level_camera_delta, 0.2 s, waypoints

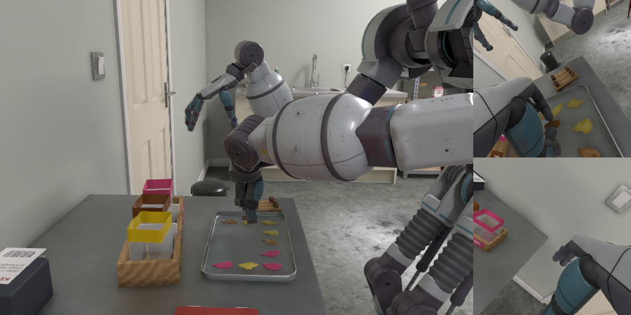R -75 209 1194, 0 100 0, -99 0 -10, 119, tips 21 -14 152, 30 130 154, 6 130 155. L 29 378 848, 0 100 2, 16 2 -99, 5, tips 24 -38 133, 27 -74 135, 9 -54 82. Base. Camera 418, 0 26 97, 100 0 0

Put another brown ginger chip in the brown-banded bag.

R500500500 L499500500500500500495t500497499i501504499m500500499 B500500500
